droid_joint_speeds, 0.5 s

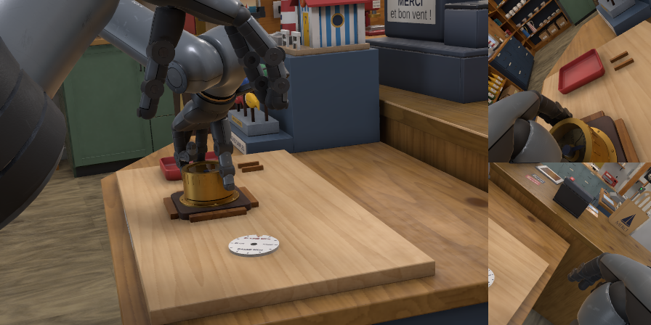R joints 83 61 -40 109 -107 102 -121, 497 -73 1088, 0 0 -100, 100 0 0, 96, tips 17 -13 122, 29 106 123, 6 107 125, -18 107 121. L joints 113 62 -116 104 103 -99 161, 551 284 911, -1 0 -100, 33 -95 0, 96, tips 17 12 122, 29 -103 125, 6 -105 124, -13 -41 66. Torso joints 538. Camera 383 -698 1195, 22 94 -26, 97 -24 -7

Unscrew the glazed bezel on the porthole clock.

[0.00, 0.00, 0.00, 0.00, 0.00, 0.00, 0.00, 0.00, 0.000, 0.000, 0.000, 0.000, 0.000, 0.000, 0.000, 0.000, 0.000, 0.000, 0.000, 0.000, 0.03, 0.67, -0.16, 0.75, -1.19, 0.72, -1.40, 0.00, 0.000, 0.000, 0.000, 0.000, 0.000, 0.000, 0.000, 0.000, 0.000, 0.000, 0.000, 0.000, 0.000]
